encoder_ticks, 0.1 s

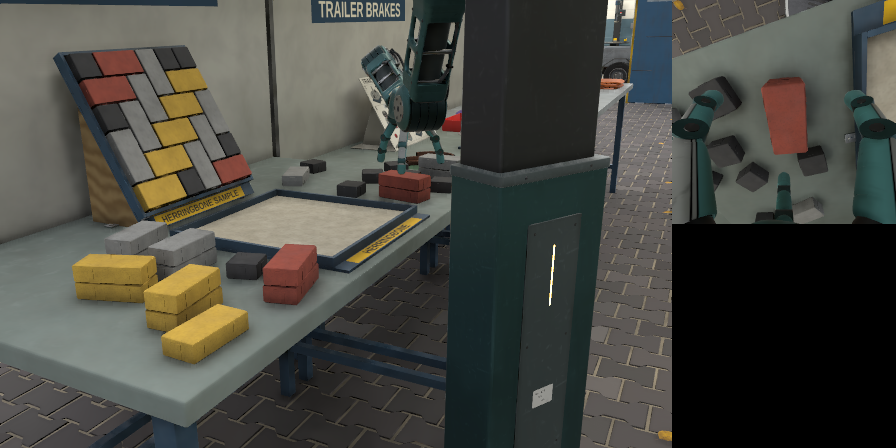R joints 17 16 98 -43 -108 -106, 425 -176 93, 0 0 -100, 28 96 0, 148, tips 0 -84 153, 73 42 153, -73 42 153. Torso joints 787. Base. Camera -816 768 414, 82 -49 -29, -52 -86 -2
2236,2226,3160,1564,824,846,148,0,-84,153,73,42,153,-73,42,153,787,0,0,2048

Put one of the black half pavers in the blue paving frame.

2237,2221,3169,1563,822,843,148,0,-84,153,73,42,153,-73,42,153,787,31,-1,1997
